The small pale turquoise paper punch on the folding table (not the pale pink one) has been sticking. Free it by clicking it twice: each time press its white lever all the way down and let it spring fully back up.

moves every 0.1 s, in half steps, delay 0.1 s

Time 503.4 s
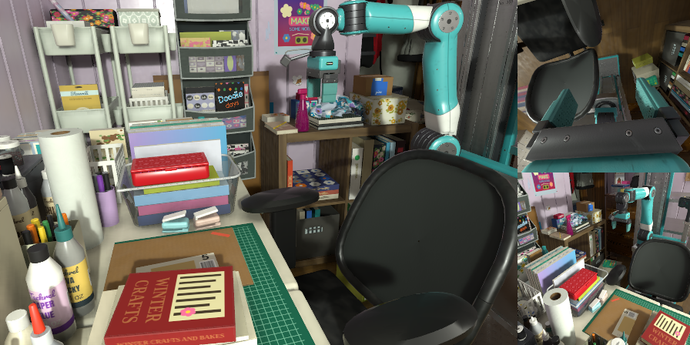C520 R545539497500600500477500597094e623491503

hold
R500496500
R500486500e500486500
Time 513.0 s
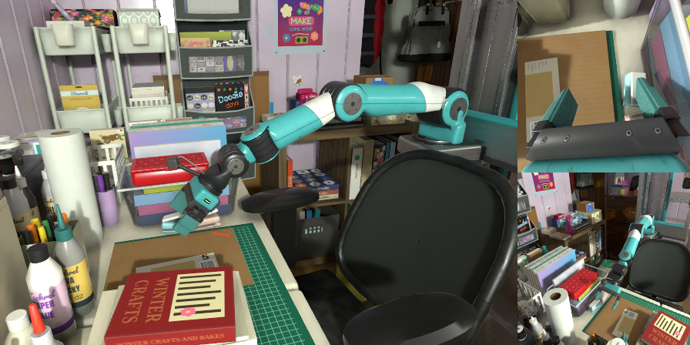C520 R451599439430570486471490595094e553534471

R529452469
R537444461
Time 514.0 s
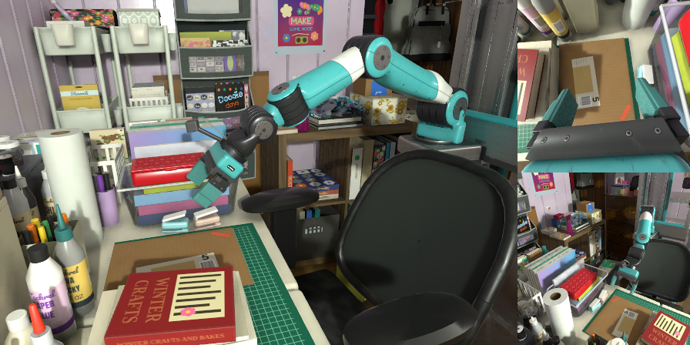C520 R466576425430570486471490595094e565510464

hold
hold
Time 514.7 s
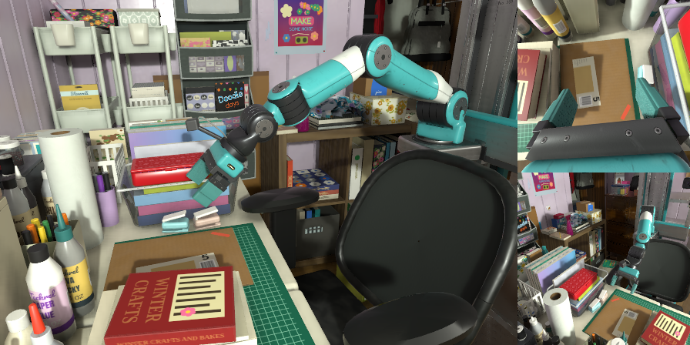C520 R466576425430570486471490595094e565510464

hold
hold
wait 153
done
